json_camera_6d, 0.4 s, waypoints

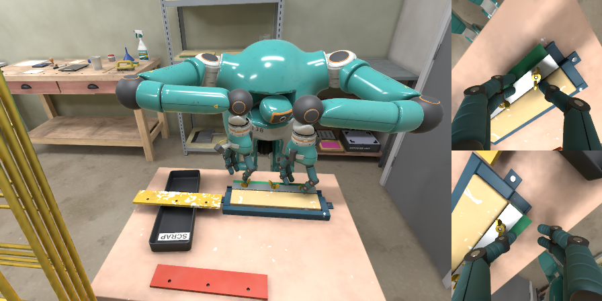R 44 70 776, 3 84 54, -62 -41 68, 34, tips 0 -26 145, 12 26 147, -12 26 146. L 208 98 722, 4 84 55, 61 41 -68, 38, tips 0 29 146, 12 -26 147, -12 -26 147. Base. Camera 525, -4 -84 -53
{"right": {"position": [0.044, 0.070, 0.776], "rotation": [-0.787, 0.355, -0.504, -0.615, -0.407, 0.675], "gripper": 0.034, "thumb": [0.000, -0.026, 0.145], "index": [0.012, 0.026, 0.147], "middle": [-0.012, 0.026, 0.146]}, "left": {"position": [0.208, 0.098, 0.722], "rotation": [0.791, -0.362, 0.494, 0.611, 0.412, -0.676], "gripper": 0.038, "thumb": [0.000, 0.029, 0.146], "index": [0.012, -0.026, 0.147], "middle": [-0.012, -0.026, 0.147]}, "base": [0.000, 0.000, 0.000]}

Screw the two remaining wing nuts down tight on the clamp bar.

{"right": {"position": [0.038, 0.055, 0.764], "rotation": [-0.787, 0.355, -0.504, -0.616, -0.406, 0.675], "gripper": 0.035, "thumb": [0.000, -0.026, 0.146], "index": [0.012, 0.026, 0.147], "middle": [-0.012, 0.026, 0.146]}, "left": {"position": [0.214, 0.098, 0.720], "rotation": [0.791, -0.360, 0.494, 0.610, 0.413, -0.676], "gripper": 0.036, "thumb": [0.000, 0.027, 0.145], "index": [0.012, -0.026, 0.147], "middle": [-0.012, -0.026, 0.147]}, "base": [0.000, 0.000, 0.000]}
